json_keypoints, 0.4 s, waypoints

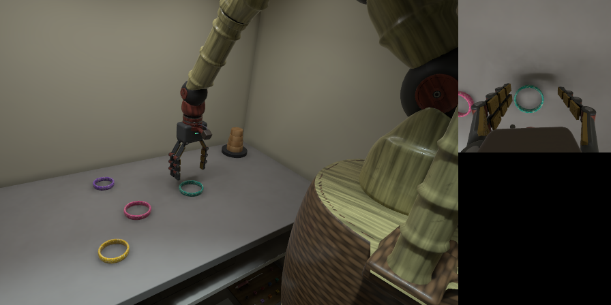R 674 -34 915, 0 0 -100, -1 -100 0, 105. Base. Camera -41 551 1432, 61 -67 -43, -69 -71 11
{"arm": {"points": [674.0, -33.4, 1035.0, 675.0, 28.8, 914.8, 673.5, -96.1, 915.1]}, "base": [0.0, 0.0, 0.000]}

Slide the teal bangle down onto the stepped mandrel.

{"arm": {"points": [637.8, -18.2, 1037.1, 638.4, 44.9, 917.4, 638.0, -80.1, 916.8]}, "base": [0.2, 0.2, 0.000]}
